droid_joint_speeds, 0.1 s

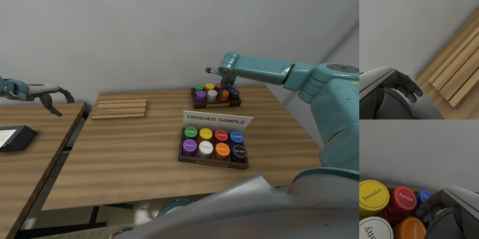R joints 86 57 -89 86 49 -84 94, 564 -449 86, -3 1 -100, 49 -87 -2, 64, tips 15 7 125, 21 86 125, 4 86 125. L joints 94 46 -90 65 91 -50 -4, 658 316 143, 0 0 -100, -92 38 0, 65, tips 15 -7 125, 22 -87 125, 4 -86 125. Torso joints 307. Base. Head -20 51. Camera 140 -26 516, 58 -21 -78, -35 -94 0

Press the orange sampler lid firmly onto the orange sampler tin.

[0.23, 0.06, 0.15, 0.10, 0.12, -0.30, -0.19, 0.33, 0.000, 0.000, 0.000, 0.000, 0.000, 0.000, 0.000, 0.000, 0.000, 0.00, -0.01, 0.00, -0.01, 0.00, 0.00, 0.00, 0.33, 0.000, 0.000, 0.000, 0.000, 0.000, 0.000, 0.000, 0.000, 0.000, 0.000, 0.000, 0.000, 0.00, 0.00, 0.00]
